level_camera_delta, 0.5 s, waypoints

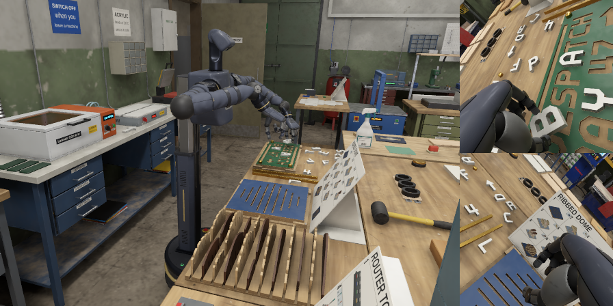R 206 381 1358, 0 100 0, 100 0 1, 19, tips 15 23 125, 15 71 125, 6 44 74, -10 40 66, -21 39 59. L 396 577 1979, 1 100 -1, -45 1 89, 22, tips 15 -21 124, 15 -69 125, 7 -45 63, -10 -43 56, -22 -42 51. Base. Camera 653, 1 32 95, 100 -2 0

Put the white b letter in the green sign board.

R500500500500500500501t500499499i500500500m500501499r500500500l500500500 L450511543499571501484t500492498i501508499m500501501r500500500l500500500 B500500500
